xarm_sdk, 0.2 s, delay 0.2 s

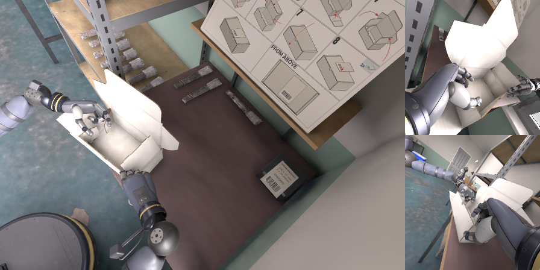R 581 -102 860, 1 55 -83, 12 83 55, 27, tips 15 18 125, 15 76 125, 6 44 74, -9 40 66, -21 39 60. L 594 120 854, 0 -97 -26, -100 0 0, 30, tips 15 -16 124, 15 -78 126, 6 -44 75, -10 -41 66, -21 -39 60. Base. Camera 582 -327 1528, 37 30 -88, 79 -61 13
right.set_servo_cartesian([580.6, -101.9, 859.7, 146.5, -3.5, 174.1])
right.set_gripper_position(235)
right.move_thumb(15.0, 18.2, 124.5)
right.move_index(15.3, 75.7, 125.5)
right.move_middle(6.5, 43.8, 74.0)
right.move_ring(-9.4, 40.3, 65.9)
right.move_little(-21.2, 39.2, 59.5)
left.set_servo_cartesian([594.1, 119.8, 854.2, 179.9, -74.9, -89.9])
left.set_gripper_position(269)
left.move_thumb(14.8, -15.6, 124.4)
left.move_index(15.1, -78.0, 125.8)
left.move_middle(6.3, -43.8, 74.7)
left.move_ring(-9.7, -40.6, 66.2)
left.move_little(-21.2, -39.2, 59.8)
base.move(0.0, 0.0, 0.0)

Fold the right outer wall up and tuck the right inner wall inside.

right.set_servo_cartesian([580.3, -110.0, 861.5, 143.2, -2.1, 171.7])
right.set_gripper_position(259)
right.move_thumb(14.7, 17.5, 124.7)
right.move_index(15.0, 78.9, 125.6)
right.move_middle(5.6, 43.9, 75.0)
right.move_ring(-9.5, 40.3, 66.1)
right.move_little(-21.0, 39.1, 60.0)
left.set_servo_cartesian([592.7, 118.3, 846.1, 180.2, -74.8, -90.4])
left.set_gripper_position(271)
left.move_thumb(4.5, -14.0, 123.3)
left.move_index(14.9, -76.7, 125.9)
left.move_middle(6.5, -43.5, 74.5)
left.move_ring(-9.8, -40.9, 66.2)
left.move_little(-21.4, -39.2, 59.4)
